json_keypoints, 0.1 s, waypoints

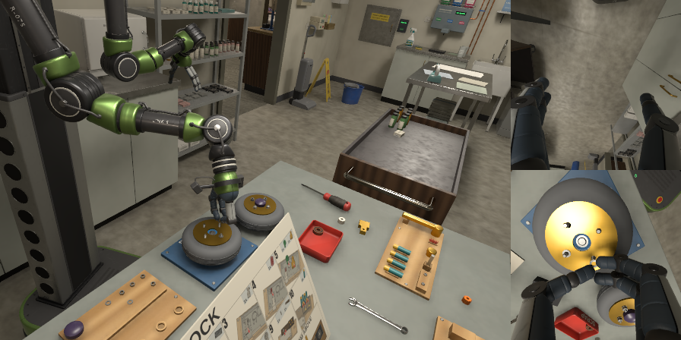R 603 -181 88, 0 0 -100, -64 77 0, 0, tips 0 -10 129, 12 9 131, -12 4 129. L 166 550 193, 4 13 -99, -98 17 -1, 126, tips 0 75 145, 12 -74 147, -12 -74 147. Base. Camera 781 -837 648, -14 85 -50, 97 23 12
{"right": {"points": [602.9, -180.3, 208.1, 609.1, -188.2, 88.1, 596.3, -172.8, 88.1], "thumb": [0.0, -9.9, 129.0], "index": [11.5, 8.9, 131.5], "middle": [-11.5, 4.2, 129.0]}, "left": {"points": [162.1, 533.9, 312.3, 94.4, 562.4, 192.6, 238.3, 537.3, 194.4], "thumb": [0.0, 75.2, 145.4], "index": [11.5, -74.1, 146.5], "middle": [-11.5, -74.1, 146.5]}, "base": [0.0, 0.0, 0.000]}

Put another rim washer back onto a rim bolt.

{"right": {"points": [602.6, -181.8, 202.8, 609.4, -189.3, 82.8, 596.7, -173.8, 82.8], "thumb": [0.0, -6.3, 127.2], "index": [11.5, 3.5, 128.6], "middle": [-11.5, 4.1, 129.0]}, "left": {"points": [162.1, 533.5, 312.2, 94.6, 563.1, 192.6, 238.3, 536.8, 194.2]}, "base": [-0.5, 0.0, 0.000]}
